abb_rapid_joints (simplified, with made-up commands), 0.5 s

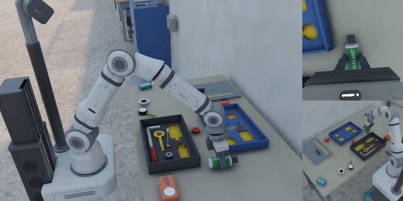R joints 20 28 102 4 41 -21, 597 -178 37, 17 -1 -99, -3 -100 0, 38. Torso joints 379. Base. Camera 255 -990 813, 9 86 -49, 99 -14 -7
MoveAbsJ [19.5,27.8,101.9,4.4,41.0,-21.1], v10, fine, tool0;
g_MoveTo 38.5;
Set_torso [378.5];
Set_base [0.0,0.0,0.0];

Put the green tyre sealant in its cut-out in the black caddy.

MoveAbsJ [19.0,19.9,103.0,5.7,50.5,-52.0], v150, fine, tool0;
g_MoveTo 34.9;
